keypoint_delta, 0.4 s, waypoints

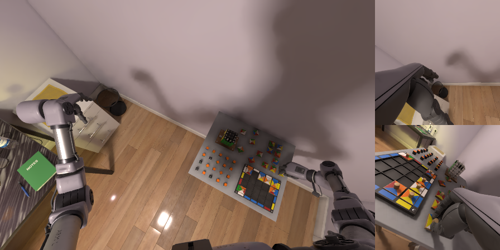R 584 922 43, 0 100 0, -84 0 54, 7, tips 15 33 124, 21 55 126, 5 56 125, -11 40 66, -27 38 59. L -481 608 313, 0 100 0, 14 0 -99, 96, tips 15 12 123, 26 -105 124, 5 -106 125, -16 -106 122, -40 -102 103. Base. Camera 946, 0 93 36, 100 0 0

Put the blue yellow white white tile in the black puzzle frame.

R498485500495499504507499497t501506498i500495498m500498499r500500498l500500498 L500500500
